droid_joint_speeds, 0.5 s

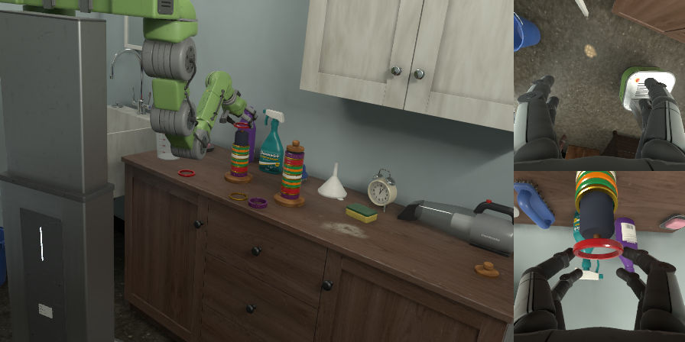R joints -10 14 25 88 138 94 76, 706 -148 245, 76 -10 -64, 13 99 0, 65, tips 19 -41 147, 18 39 146, -18 35 147, -18 -36 146. L joints 45 -14 54 67 52 -137 97, 364 478 59, 0 0 -100, 0 -100 0, 126, tips 18 74 147, 18 -74 147, -18 -74 147, -18 74 147. Torso joints 737. Base. Camera -987 -876 646, 89 34 -31, 39 -92 9

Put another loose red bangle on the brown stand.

[0.01, -0.03, -0.05, 0.00, 0.05, -0.11, 0.06, 0.60, 0.000, 0.000, 0.000, 0.000, 0.000, 0.000, 0.000, 0.003, 0.000, 0.000, 0.000, 0.000, 0.00, 0.00, 0.00, 0.00, 0.00, 0.00, 0.00, 0.00, 0.000, 0.000, 0.000, 0.000, 0.000, 0.000, 0.000, 0.000, 0.000, 0.000, 0.000, 0.000, 0.000, 0.000, 0.000, 0.000]
